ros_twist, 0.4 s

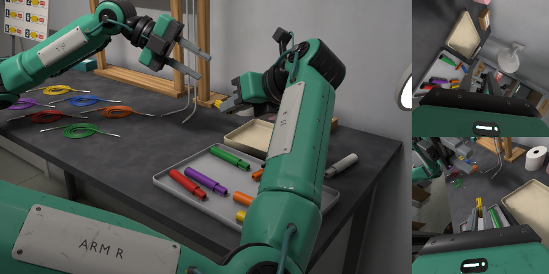R 648 -273 135, 9 83 -55, 91 -30 -30, 12. L 689 -166 190, 36 -81 -46, 36 -33 87, 34. Camera 52 -691 435, 70 56 -45, 62 -78 -1

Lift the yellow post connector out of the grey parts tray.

right_twist: {linear: {x: 0.036, y: 0.070, z: 0.078}, angular: {x: 0.07, y: 0.31, z: -0.60}}
right_gripper: {position: 0.000}
left_twist: {linear: {x: 0.000, y: 0.000, z: 0.000}, angular: {x: 0.00, y: 0.00, z: 0.00}}
left_gripper: {position: 0.034}
